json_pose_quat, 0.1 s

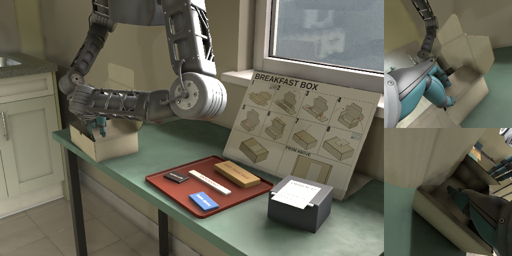R 124 -239 800, 2 -9 -100, -23 97 -10, 29, tips 55 104 74, 27 143 97, 4 153 102, -18 145 98. L 140 -47 908, -25 -31 -92, 24 90 -37, 31, tips 15 -25 124, 21 -69 125, 4 -73 125, -13 -70 122. Base. Camera 507 1123 1330, -48 -81 -33, -86 51 0
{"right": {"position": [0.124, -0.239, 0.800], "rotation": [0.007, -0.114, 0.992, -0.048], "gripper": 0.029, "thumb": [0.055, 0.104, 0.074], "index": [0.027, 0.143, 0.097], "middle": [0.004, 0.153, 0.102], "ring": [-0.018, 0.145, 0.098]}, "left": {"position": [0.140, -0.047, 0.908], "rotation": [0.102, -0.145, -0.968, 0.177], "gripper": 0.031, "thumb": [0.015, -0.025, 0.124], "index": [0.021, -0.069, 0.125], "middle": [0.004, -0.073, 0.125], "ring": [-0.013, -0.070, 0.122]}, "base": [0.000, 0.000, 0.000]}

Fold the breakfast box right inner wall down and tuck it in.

{"right": {"position": [0.128, -0.245, 0.791], "rotation": [0.008, -0.102, 0.991, -0.089], "gripper": 0.014, "thumb": [0.056, 0.104, 0.074], "index": [0.026, 0.143, 0.097], "middle": [-0.006, 0.126, 0.124]}, "left": {"position": [0.127, -0.039, 0.899], "rotation": [0.082, -0.153, -0.955, 0.240], "gripper": 0.017, "thumb": [0.015, -0.031, 0.124], "index": [0.021, -0.065, 0.125], "middle": [0.004, -0.061, 0.125], "ring": [-0.013, -0.065, 0.122]}}
